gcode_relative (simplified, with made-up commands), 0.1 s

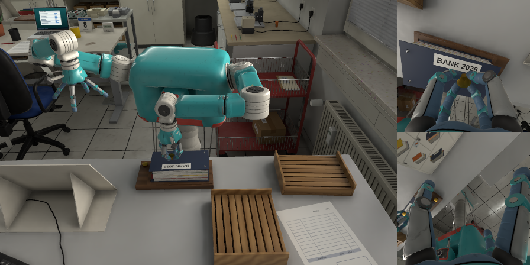R 357 -302 1063, -1 2 -100, -98 -19 1, 126, tips 0 -72 124, 96 0 109, 0 72 124, -96 0 109. L 409 46 880, 1 0 -100, 95 -31 1, 19, tips 0 16 123, 15 0 123, 0 -16 123, -17 0 123. Base. Camera 1230 325 1583, -80 -17 -57, -19 98 -2

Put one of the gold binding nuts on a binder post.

T2 G91 G1 X-0.8 Y13.7 Z0.6 A0.0 B-0.1 C10.6 S4.3
